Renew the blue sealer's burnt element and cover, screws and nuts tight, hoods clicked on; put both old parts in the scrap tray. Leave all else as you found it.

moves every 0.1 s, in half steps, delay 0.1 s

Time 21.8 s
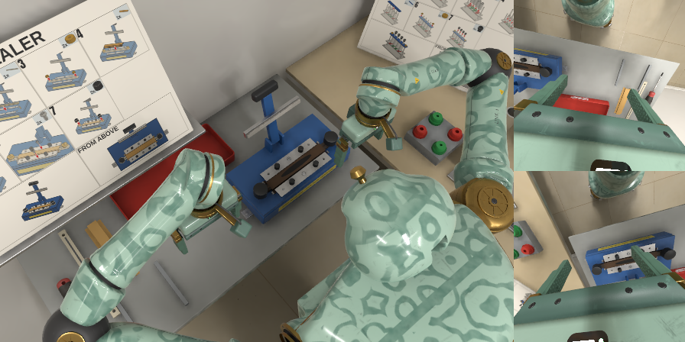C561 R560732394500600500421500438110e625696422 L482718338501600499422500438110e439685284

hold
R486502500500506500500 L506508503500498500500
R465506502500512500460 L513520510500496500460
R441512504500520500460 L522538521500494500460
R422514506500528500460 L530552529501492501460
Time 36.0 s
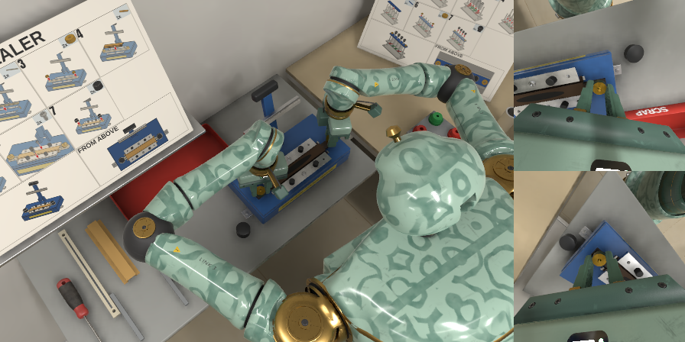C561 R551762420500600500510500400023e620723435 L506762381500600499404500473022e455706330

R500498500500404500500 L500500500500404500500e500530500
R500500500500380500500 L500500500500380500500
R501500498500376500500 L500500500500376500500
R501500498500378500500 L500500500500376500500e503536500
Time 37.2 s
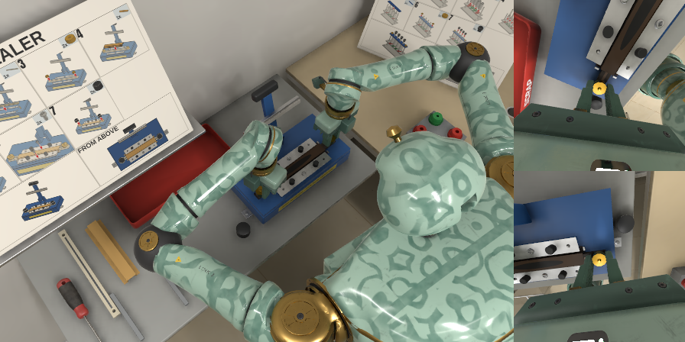C561 R551761420500600500563500578023e622706436 L506762381501600499588499452022e457721331

R501500498500376500500 L500500500502376501500e500500500
R501500498500376500500 L500500500500378500500e500498500
R500500497498376499500 L500500500500378500500e500498500
R500500497498376499500 L499500502499376502500e498498499
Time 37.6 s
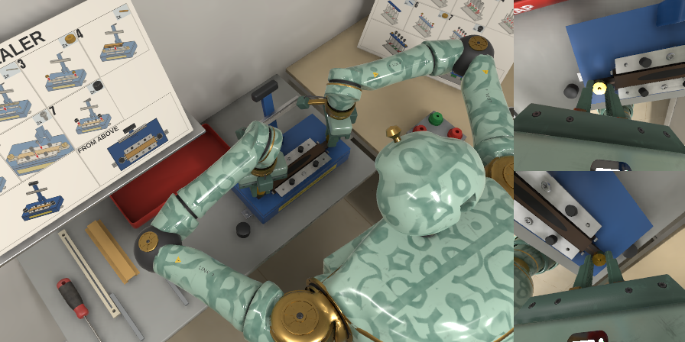C561 R551761420500600501478499598023e622700436 L506762381501600499592500538022e457721330

R500500497500376500500 L499500502499376502500e500496503
R501500498499376502500 L499500502499376502500e502502501
R501500498497376500500 L499500502502376501500e502504501
R503500497500378500500 L497500500502376501500e500500500
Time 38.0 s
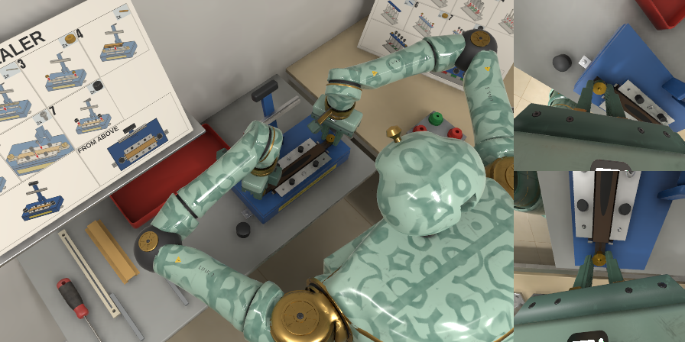C561 R551761420500600501410500543023e621696436 L506762381501600499528501596022e457721331

R501500498500376500500 L498500499499376502500e499494502
R501500498500376500500 L498500499499376502500e500496500
R501500498500384500500 L498500499499384502500
R501500498500426500500 L498500499500424500500
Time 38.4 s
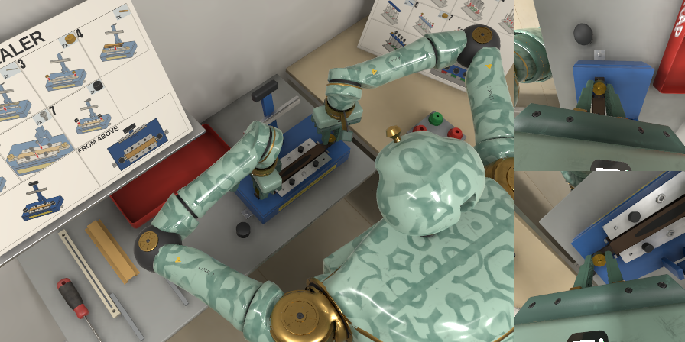C561 R551761420500600500410500457022e621692435 L506762381500600500442501582022e457721331

L498500499500470500500
R501500498500496500500
hold
R501500498500500500510 L498500499500502500510
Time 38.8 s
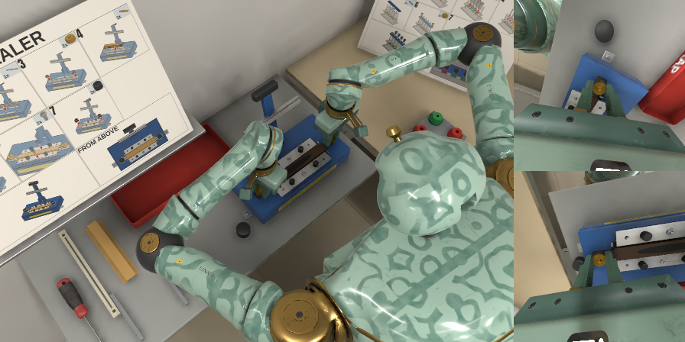C561 R551761420500600500429500430022e620690434 L506762381500600500418500558022e458723331

hold
hold
hold
R500498500500510500500 L501500498500508500500
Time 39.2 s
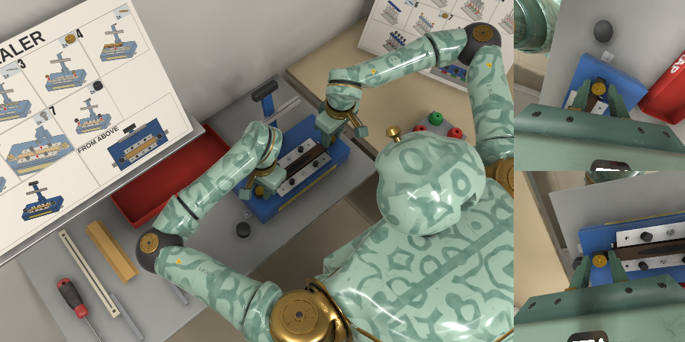C561 R551762420500600500429500430032e621691435 L506762381500600500419501558032e458723330

R500498500500550500500 L501500498500550500500
R498498499501596498500 L500498500500596500500
R501500498501618498500 L500498500500618500500
R501500498500622500500 L501498498500622500500
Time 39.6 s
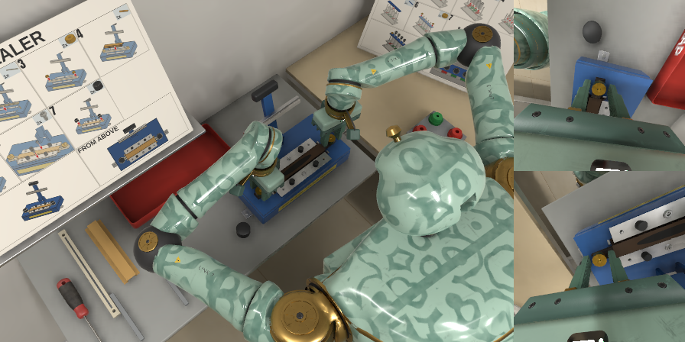C561 R551761420500600500409500458032e621692435 L506762381500600499444501583032e457720330

R500500500500624500500 L501498498500624500500
R500498500500624500500 L501498498500624500500
R500498500500624500500 L500498500500624500500
R501500498501624498500 L500498500500624500500
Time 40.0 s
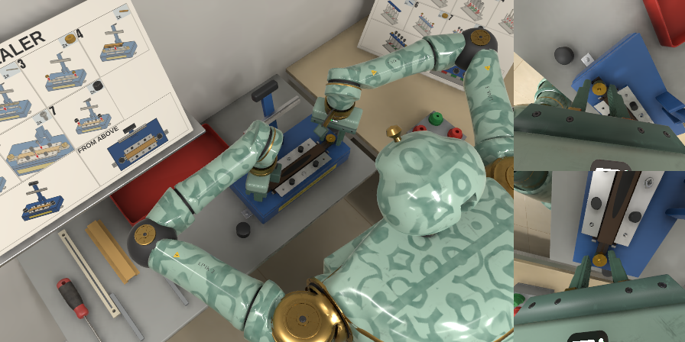C561 R551761420500600500410500545032e621696435 L506762381500600499529501596032e456712330

R500500500501624498500 L500498500501624498500
R501500498500624500500 L501500498501622498500
R500498500502624501500 L501500498500624500500
R501498498503624500500 L501498498500624500500
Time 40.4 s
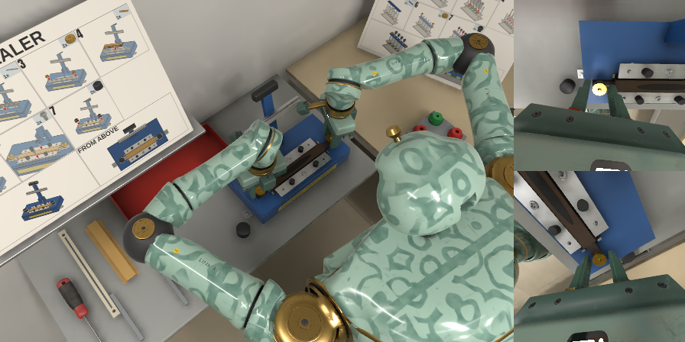C561 R551761420500600500480500598032e622700436 L506762381501600499593500537032e455706330

R501500498500622500500 L500498500500624500500
R498500499500622500500e499534502 L500498500500622500500
R500500500500624500500 L500498500500624500500
R500500500500624500500 L501500498500624500500
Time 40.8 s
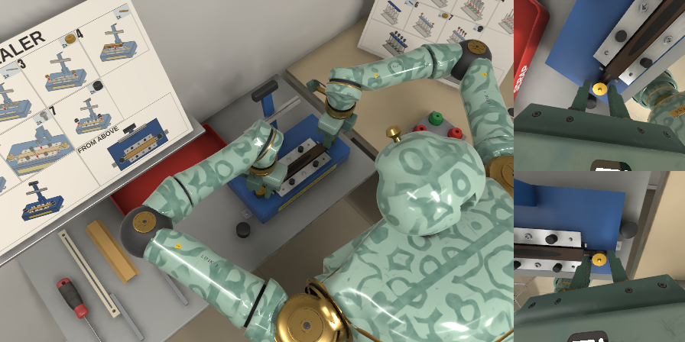C561 R551761420500600500563500577032e622706436 L506762381500600499587500451032e456699330

R501498498501624498500 L501500498500624500500
R501500498501624498500 L501498498498624499500
R500500500500624500500 L500498500498624499500
R500500500500622500500 L500498500500624500500
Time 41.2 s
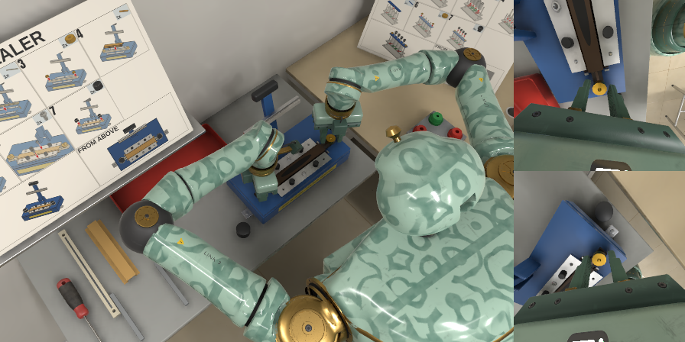C561 R551761420500600500600500498032e622712436 L506762381500600499515499401032e457694331

R500498500500622500500 L500498500500622500500
R498498499500624500500 L500500497500622500500
R498500499500624500500 L501500498500624500500
R501500498501616498500 L501500498500616500500
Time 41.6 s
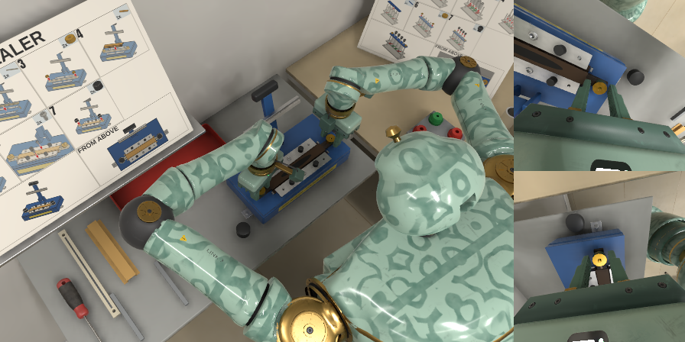C561 R551761420500600500561500421032e621718436 L506762381500600499433499426032e458690331

R501500498501574498500 L500498500500574500500
L500498500500528500500
hold
hold
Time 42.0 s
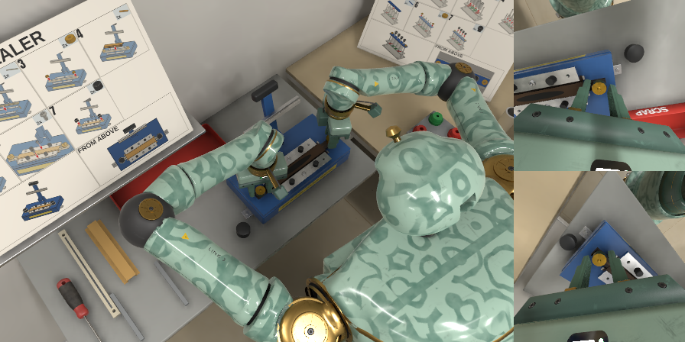C561 R551761420500600500510500400032e620722435 L506762381500600500404500473032e458688330

R500498500500500500468 L501498498500500500468
hold
hold
hold
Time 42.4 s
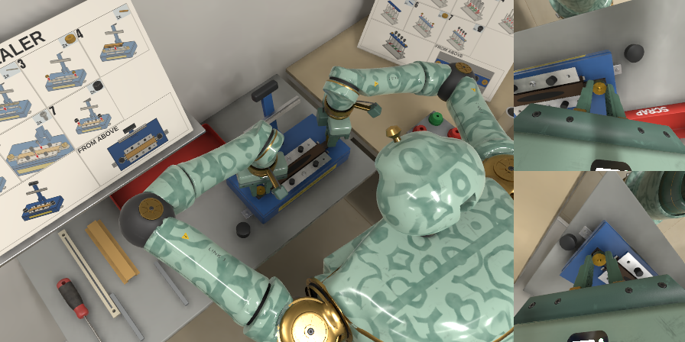C561 R551761420500600500510500400022e620722435 L506762381500600500404500473022e458688331

R501498498500492500500 L500500500500492500500
R501498498500450500500 L500500500500450500500
R501498498500404500500 L498498499500404500500
R501498498500380500500 L500498497500380500500
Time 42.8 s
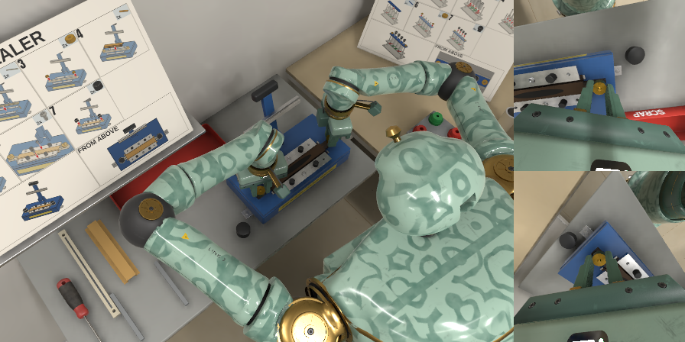C561 R551761420500600500524500403022e620721435 L506762381500600500408500460022e458688331

R501498498500376500500 L501498498500376500500
R501498498500378500500 L501498498500378500500
R501498498500378500500 L501498498500376500500
R501498498500376500500 L500498500500376500500
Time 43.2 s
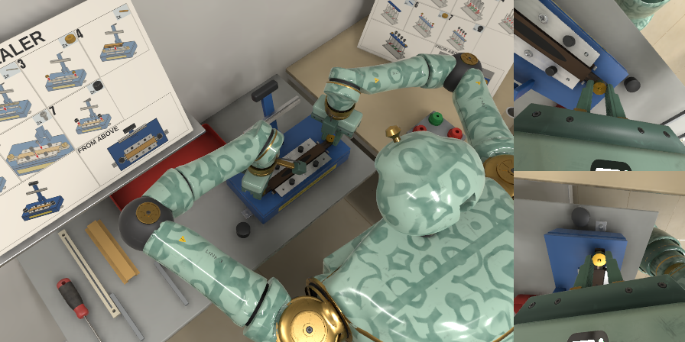C561 R551761420500600501590500456022e621714436 L506762381500600499472499404022e457692330

R501498498500376500500 L500498500500376500500
R501500498500376500500 L500498500500376500500
R501500498500376500500 L500498500500376500500
R501500498500376500500 L500498500500376500500
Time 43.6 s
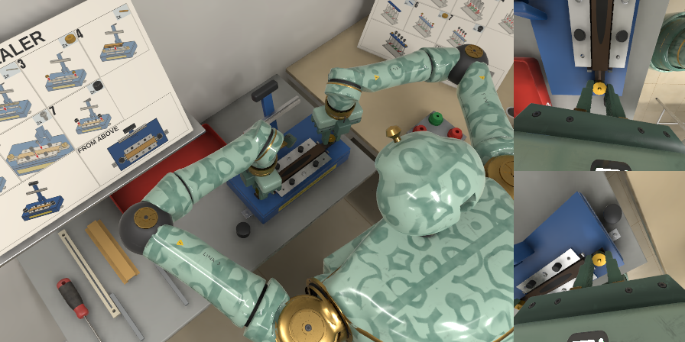C561 R551761420500600501590500543022e622708436 L506762381500600499558499418022e456696330

R501500498500376500500 L500498500500376500500
R501500498500376500500 L500498500500376500500e497534500
R501500498500376500500 L499498502500376500500
R500500497500376500500 L499498502500376500500
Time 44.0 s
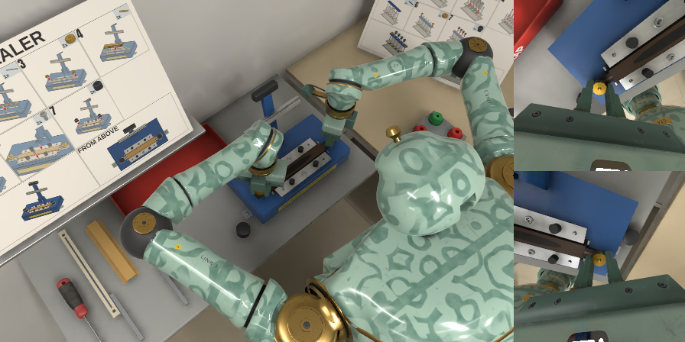C561 R551761420500600500522500597022e622702436 L506762381500600499600499494022e455702330

R500500497500378500500 L499498502502376501500
R500500497500376500500 L499498502502376501500
R500500497500376500500 L499498502502376501500
R500500497500376500500 L499498502500376500500
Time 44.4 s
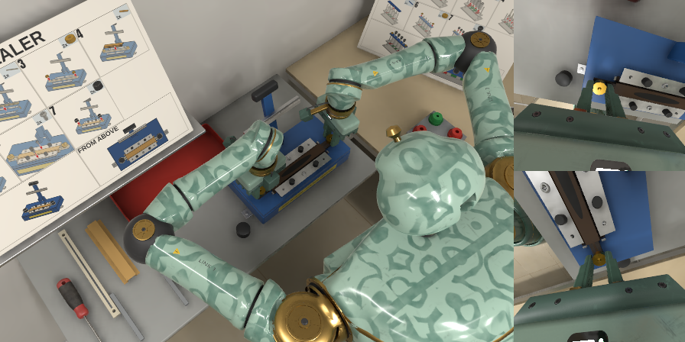C561 R551761420500600500438499578022e622697436 L506762381501600499567500574022e455708330

R501500496500376500500 L499498502500376500500
R501500496500376500500 L497498500500376500500
R501500496500376500500 L497498500500376500500
R501500496500376500500 L497498500499376502500
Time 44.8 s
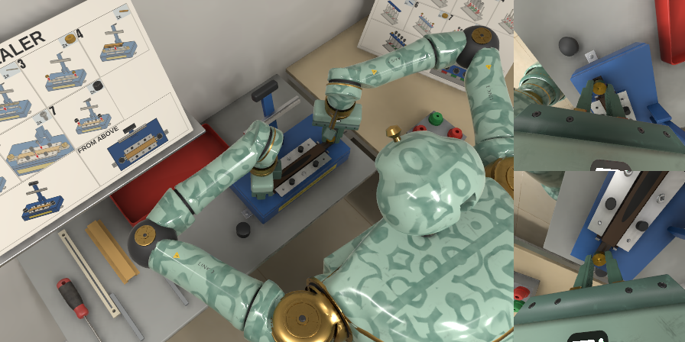C561 R551761420500600501400500500022e621693435 L506762381501600499483501599022e456715330

R503500497500384500500 L498498499499384502500
R503500497500426500500 L498498499500426500500
R503500497500472500500 L498498499500472500500
hold
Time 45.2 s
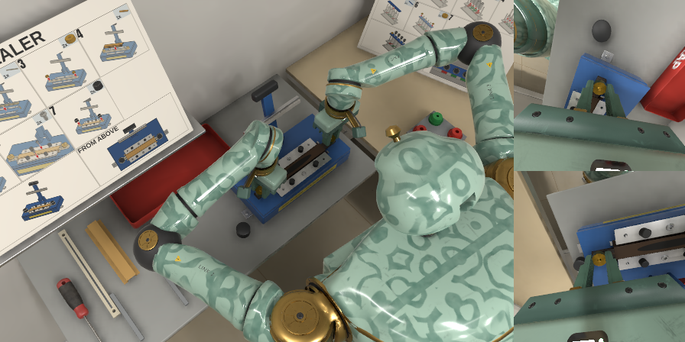C561 R551761420500600501427500431022e620690434 L506762381500600499420501560022e457721331

hold
R503500497500500500510 L498498499500500500510
hold
hold
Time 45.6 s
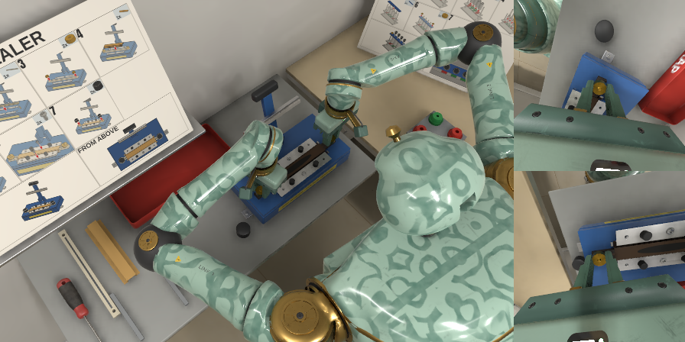C561 R551761420500600501429500429022e620690434 L506762381501600499418501558022e457721331

R500498500500502500500
R500498500500510500500 L501500498500510500500
R498498499500550500500 L501500498500552500500
R500500497500596500500 L501500498500596500500
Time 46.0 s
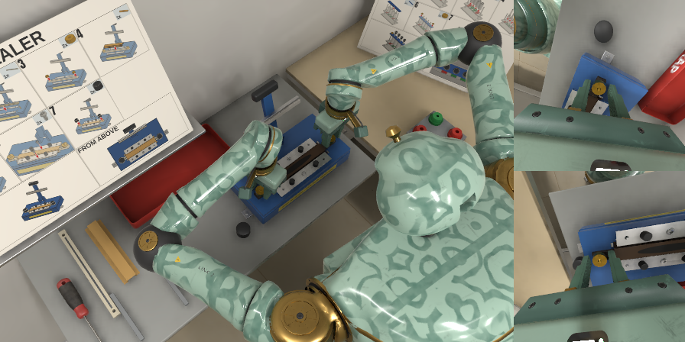C561 R551761420500600500427500431032e620690434 L506762381501600499420501560032e457721331

R501500498500618500500 L500500500502618501500
R502500501500624500500 L500498500500622500500
R500498500500624500500 L501498498500624500500
R500498500500624500500 L501498498500624500500e498474499
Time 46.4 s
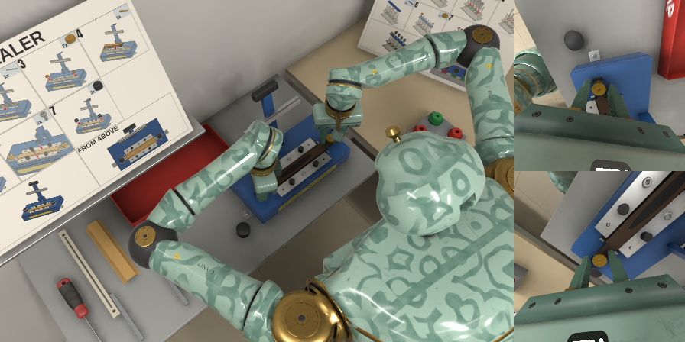C561 R551761420500600500400500502032e621693435 L506762381500600499484501599032e456714330

R501498498500624500500e500526503 L501498498500624500500
R500498500500624500500 L500498500500624500500
R501500498500624500500 L500500500500624500500
R500500500501622498500 L500498500500624500500
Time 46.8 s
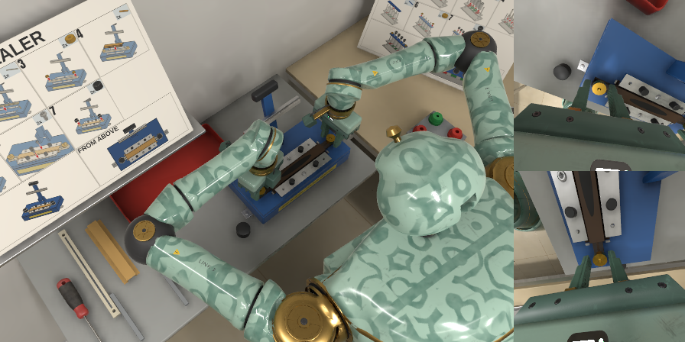C561 R551761420500600500439500579032e622698436 L506762381500600499568501573032e455708330

R501500498501622498500 L501498498501622498500
R500500500500624500500 L501498498501624498500
R501500498500624500500 L501500498500624500500
R500498500500624500500 L500498500500624500500
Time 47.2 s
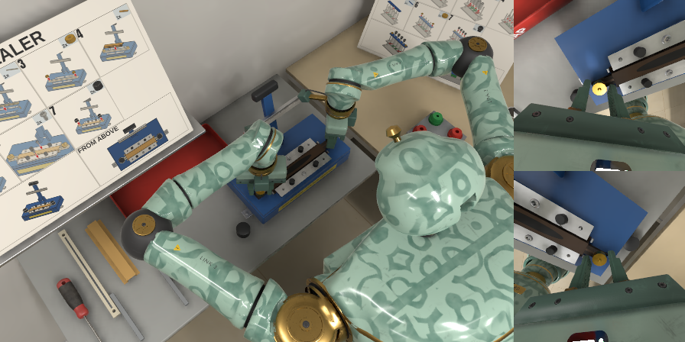C561 R551761420500600500524500597032e622703436 L506762381500600499600499493032e455702330

R498498499501624498500 L500498500500624500500
R500500497501624498500 L500498500500624500500
R501500498500622500500 L501500498500624500500
R502498501502622501500 L501498498500622500500
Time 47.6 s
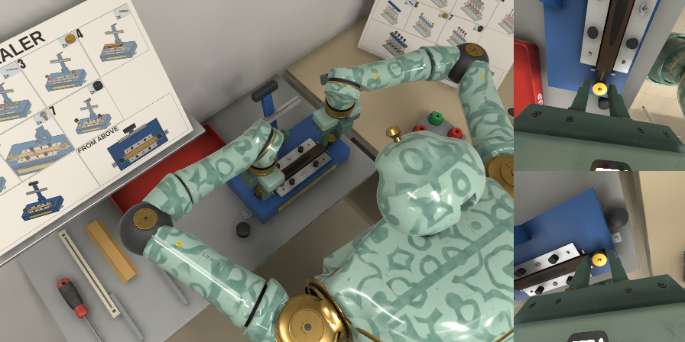C561 R551761420500600500591500542032e622708436 L506762381500600499556499417032e456696330

R500498500500624500500 L501498498500622500500
R500500497500624500500 L498500499500624500500
R501500498500624500500 L500500500500624500500
R501500498501624498500 L500498500499624502500
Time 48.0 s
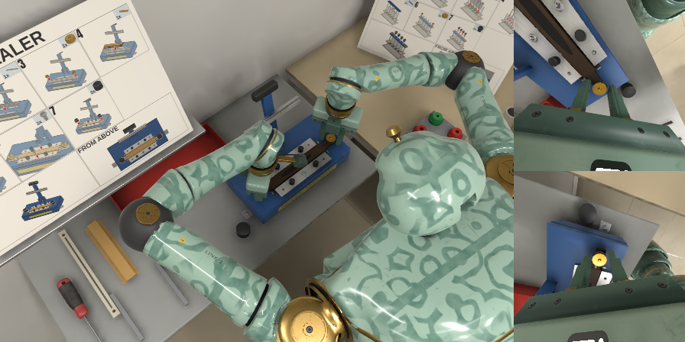C561 R551761420499600500589501455032e622714436 L506762381500600500471500404032e457692330

R501500498500624500500e491536495 L501498498499624502500
R500500500500614500500 L500498500500616500500
R500500500500574500500 L501500498498574499500
L501498498500528500500
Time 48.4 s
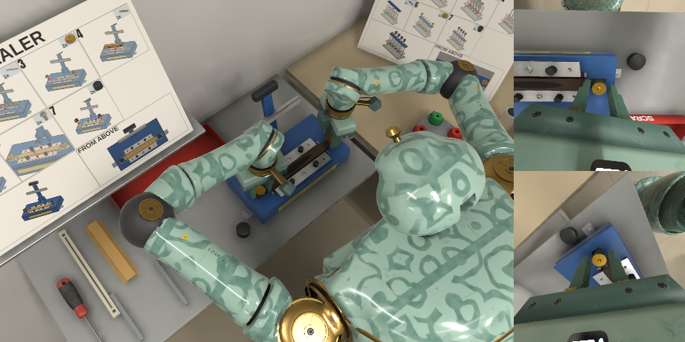C561 R551761420500600501522501403032e621721435 L506762381500600500408500461032e458688331

hold
hold
R501498498500500500468 L500500500500500500468
hold
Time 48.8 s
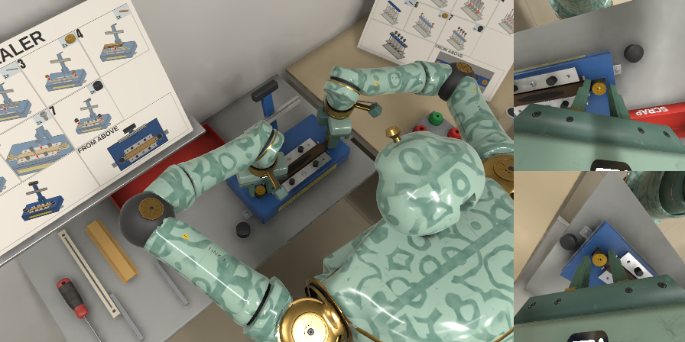C561 R551761420500600501510501401032e620722435 L506762381500600500404500473032e458687330

hold
hold
R500498500500490500500 L498498499500490500500
R500498500500450500500 L498498499500450500500
